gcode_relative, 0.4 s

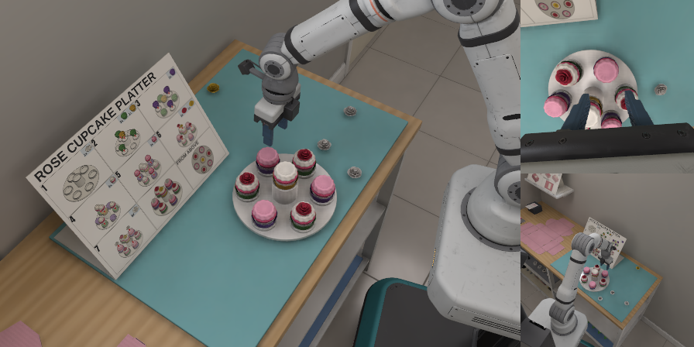R 565 -38 172, 4 -2 -100, -26 -97 0, 50. Camera 325 736 1096, 20 -56 -80, -95 -32 -1

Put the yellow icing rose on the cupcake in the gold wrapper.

G91 G1 X67.4 Y-67.9 Z-10.2 A-0.7 B-3.6 C-3.0 S49.9
